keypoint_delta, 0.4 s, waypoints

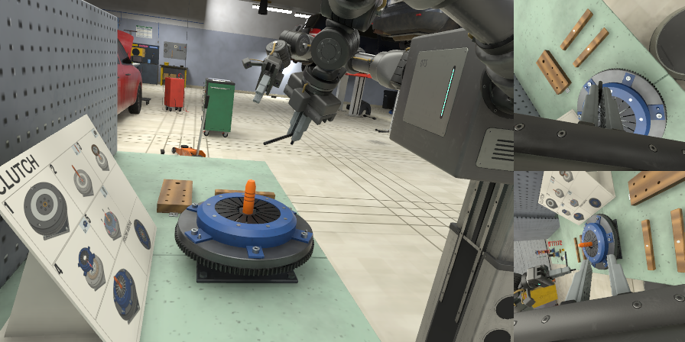R 15 85 1051, -25 58 -77, -15 77 63, 24. L 100 134 759, -17 87 46, 62 46 -64, 5. Base. Camera 406, 3 29 96, 99 -12 0

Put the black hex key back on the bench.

R507488414 L485496544491484527508484523 B500500500
